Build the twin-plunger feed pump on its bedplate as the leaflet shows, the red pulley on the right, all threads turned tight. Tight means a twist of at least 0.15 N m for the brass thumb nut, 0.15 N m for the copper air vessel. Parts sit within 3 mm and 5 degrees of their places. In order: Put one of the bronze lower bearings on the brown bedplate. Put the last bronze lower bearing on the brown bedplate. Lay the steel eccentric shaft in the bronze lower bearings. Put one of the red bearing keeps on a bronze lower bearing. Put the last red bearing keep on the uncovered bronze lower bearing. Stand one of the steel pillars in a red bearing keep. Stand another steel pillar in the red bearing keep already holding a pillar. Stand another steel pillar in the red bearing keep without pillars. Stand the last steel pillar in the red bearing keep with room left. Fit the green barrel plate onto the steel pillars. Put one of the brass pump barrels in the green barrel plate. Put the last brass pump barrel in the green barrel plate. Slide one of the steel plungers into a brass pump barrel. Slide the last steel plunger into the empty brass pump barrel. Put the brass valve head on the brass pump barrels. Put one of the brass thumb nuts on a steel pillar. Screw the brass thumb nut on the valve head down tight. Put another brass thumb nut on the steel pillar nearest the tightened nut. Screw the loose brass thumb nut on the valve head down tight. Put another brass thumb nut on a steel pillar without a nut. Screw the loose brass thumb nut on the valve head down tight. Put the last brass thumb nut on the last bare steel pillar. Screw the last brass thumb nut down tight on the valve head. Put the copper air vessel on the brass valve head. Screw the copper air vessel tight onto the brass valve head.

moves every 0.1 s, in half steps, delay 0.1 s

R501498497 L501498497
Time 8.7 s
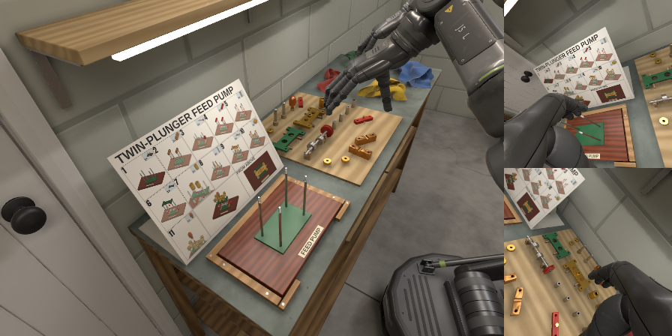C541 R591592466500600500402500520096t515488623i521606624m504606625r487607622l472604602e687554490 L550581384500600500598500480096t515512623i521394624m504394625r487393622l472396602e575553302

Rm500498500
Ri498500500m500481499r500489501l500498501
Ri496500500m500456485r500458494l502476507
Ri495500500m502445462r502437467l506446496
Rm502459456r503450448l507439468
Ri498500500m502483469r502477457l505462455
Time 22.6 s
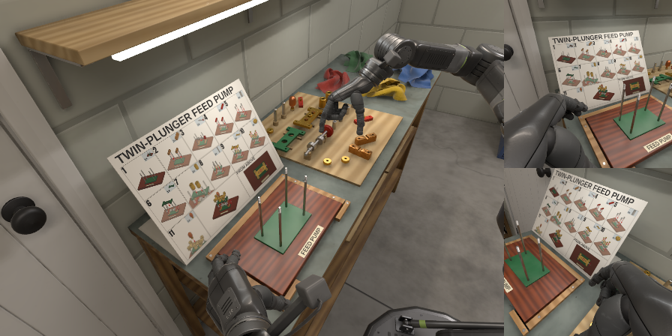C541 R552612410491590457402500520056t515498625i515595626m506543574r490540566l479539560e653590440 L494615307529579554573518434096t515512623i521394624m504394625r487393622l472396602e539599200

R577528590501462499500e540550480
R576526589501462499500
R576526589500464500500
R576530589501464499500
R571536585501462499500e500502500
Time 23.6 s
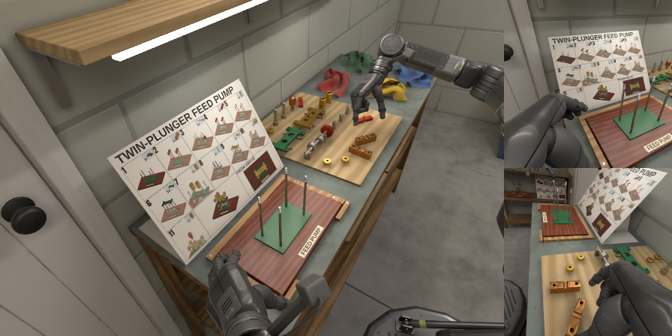C541 R584633447513590458405499469056t515498625i515595626m506543574r490540566l479539560e663602435 L494615307529579554573518434096t515512623i521394624m504394625r487393622l472396602e539599200

R503532503e503494500
hold
hold
hold
hold
hold
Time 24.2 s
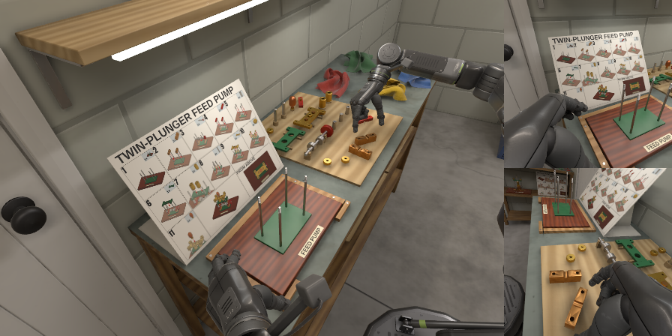C541 R585637448513590459405500469056t515498625i515595626m506543574r490540566l479539560e663601435 L494615307529579554573518434096t515512623i521394624m504394625r487393622l472396602e539599200

hold
R498496496
hold
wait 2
R497506486
R492516473501500499500
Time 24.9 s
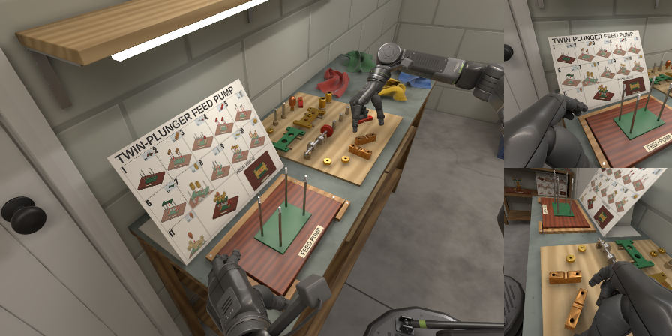C541 R584637447513590459405500469056t515498625i515595626m506543574r490540566l479539560e663601435 L494615307529579554573518434096t515512623i521394624m504394625r487393622l472396602e539599200

R493526475
R497530486
R500532494
R500528497
R501516499
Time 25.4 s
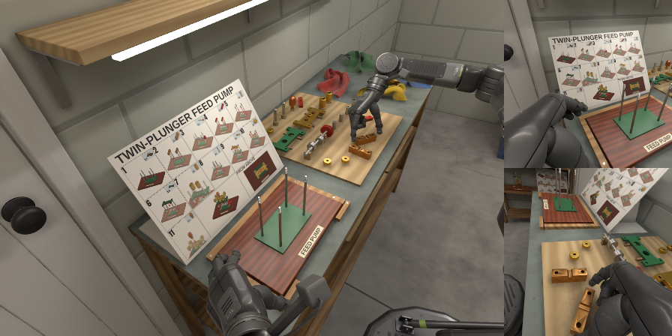C541 R583644444514590459405500469056t515498625i515595626m506543574r490540566l479539560e664601435 L494615307529579554573518434096t515512623i521394624m504394625r487393622l472396602e539599200

R501506499500500500500
R501498499
hold
hold
Rt500503500i500496500
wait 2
Rt500503500i500497500
Ri500497500
Ri500496500
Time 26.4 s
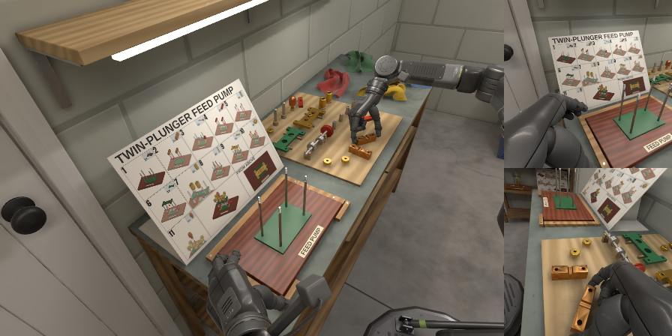C541 R583645444514590459405500469048t515503625i515589626m506543574r490540566l479539560e664601435 L494615307529579554573518434096t515512623i521394624m504394625r487393622l472396602e539599200

Rt500502500i500501500
Rt500502500
Rt500502500
Rt500502500i500501500
Rt500502500i500501500
Rt500502500
Rt500502500i500501500
Rt500499500
Rt500504500i500495500m500500499r500500499l500500499
Rt501510500i501488501m500500497r500500497l500500497
Rt501517499i501483500l501500497
Rm500500497r500500497
R500488497t501517499i501484499m500500497r500500497l501501498
R500470497m500500497l501500498
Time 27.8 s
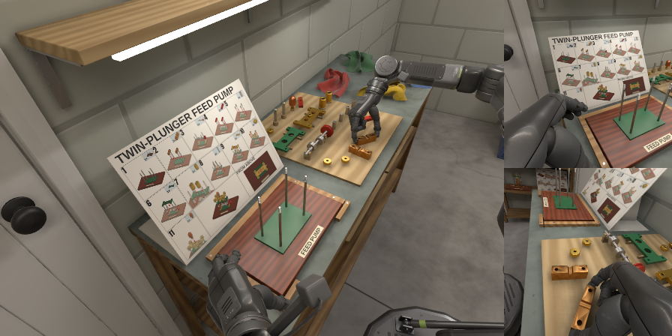C541 R583645444514590459405500469042t515508625i515587626m506543571r490540563l479539557e664601435 L494615307529579554573518434096t515512623i521394624m504394625r487393622l472396602e539599200

R497444494m500500497r500500497l500500498
R494422489m500500497r500500497l500500498
R483418468500504500500
R466430442500514500500m501500497r500501497l500501498
R451448417500522500500
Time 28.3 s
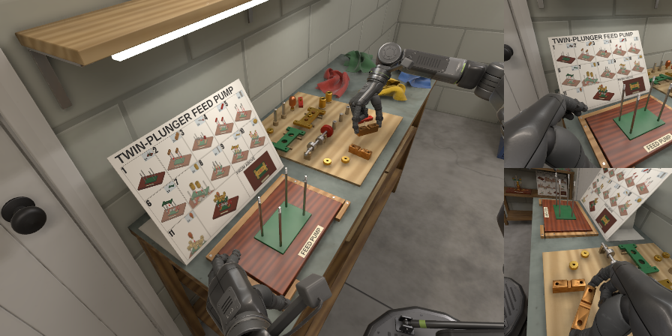C541 R582633442513590459405500469042t515508625i515587626m506543567r490540559l479540554e664600435 L494615307529579554573518434096t515512623i521394624m504394625r487393622l472396602e539599200

R444460405500526500500
R441466399499526501500m500501498r500501499l500501499e499500501
R440468396499526501500e489496506
R439468398499526501500
R438468399500526500500m500501499r499501499
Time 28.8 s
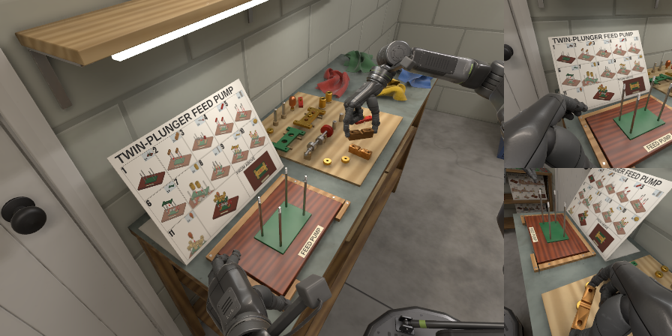C541 R567623418505590457400501491043t515508625i515587626m507544563r490542557l478541552e663598436 L494615307529579554573518434096t515512623i521394624m504394625r487393622l472396602e539599200

R435468402500526500500
R434468404499526501500
R431468404499526501500
R428468407499526501500
R425468410499526501500
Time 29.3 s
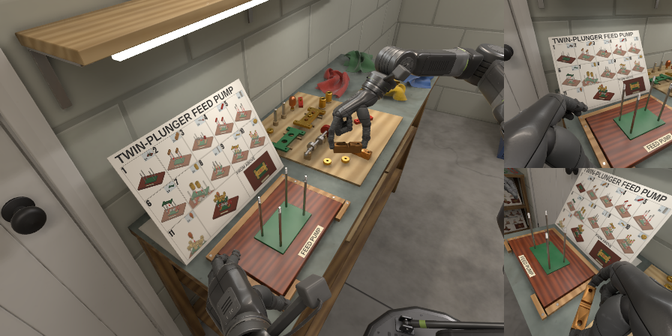C541 R552617397497590457400501510043t515508625i515587626m507545562r490542556l478542551e651588441 L494615307529579554573518434096t515512623i521394624m504394625r487393622l472396602e539599200

R424468411499526501500e384410502
R423468413500526500500 Le499496501
R420468416500526500500
R416466417499526501500
R416470420499528501500
